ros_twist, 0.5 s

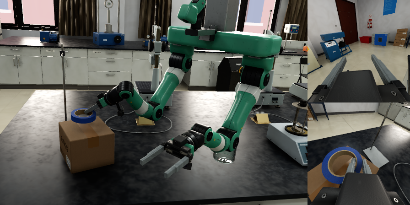R 447 -388 225, 22 -79 -57, -96 -29 4, 20. L 652 200 276, 99 0 -12, 0 -100 0, 80. Base. Camera 1192 630 711, -73 -60 -33, -65 75 6

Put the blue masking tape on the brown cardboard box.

right_twist: {linear: {x: -0.001, y: 0.005, z: -0.010}, angular: {x: 0.04, y: -0.01, z: 0.02}}
right_gripper: {position: 0.000}
left_twist: {linear: {x: 0.000, y: 0.000, z: 0.000}, angular: {x: 0.00, y: 0.00, z: 0.00}}
left_gripper: {position: 0.080}
cmd_vel: {linear: {x: 0.000, y: 0.000}, angular: {z: 0.000}}
